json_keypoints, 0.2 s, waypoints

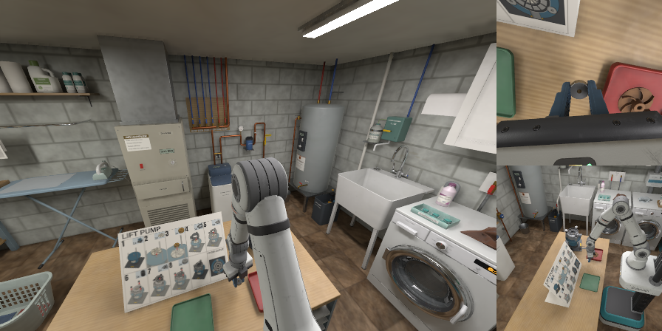R 453 17 61, 1 0 -100, 29 -96 0, 24. Base. Camera 11 121 780, 87 -29 -39, -32 -95 0
{"arm": {"points": [451.9, 16.1, 180.8, 446.2, 37.6, 60.9, 459.0, -4.5, 60.8]}, "base": [0.0, 0.0, 0.000]}

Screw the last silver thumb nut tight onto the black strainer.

{"arm": {"points": [471.3, -1.0, 228.6, 466.2, 7.6, 108.6, 477.5, -8.9, 108.6]}, "base": [0.0, 0.1, -0.001]}
